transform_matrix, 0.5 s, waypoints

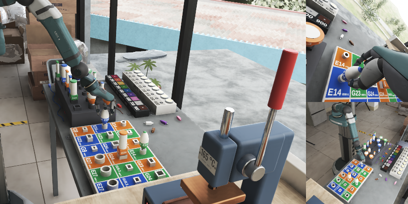R 333 588 112, 1 0 -100, 44 90 1, 23, tips 11 20 124, 20 71 125, 7 45 69. Base. Camera 1548 175 787, -80 43 -42, 43 90 10
matrix: -0.899 0.439 0.005 0.333 0.439 0.899 0.005 0.588 -0.003 0.007 -1.000 0.112; gripper: 0.023; thumb: 0.011 0.020 0.124; index: 0.020 0.071 0.125; middle: 0.007 0.045 0.069
base: 0.000 0.000 0.000

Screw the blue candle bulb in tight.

matrix: -0.899 0.439 0.005 0.333 0.439 0.899 0.005 0.588 -0.002 0.007 -1.000 0.112; gripper: 0.000; thumb: 0.005 0.040 0.125; index: 0.027 0.050 0.122
